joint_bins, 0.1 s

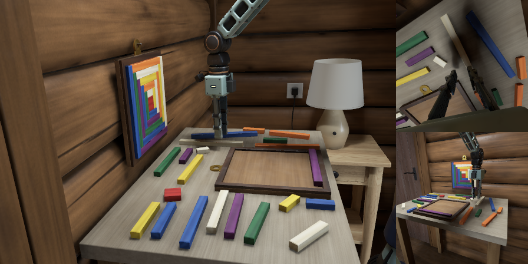R joints 31 62 10 73 -12 47 -7, 577 -259 63, -1 1 -100, -20 -98 0, 32. Torso joints 443. Base. Camera 375 802 403, 24 -92 -30, -97 -24 -5

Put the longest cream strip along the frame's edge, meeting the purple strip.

128 136 130 112 126 137 117 60 128 128 128 128
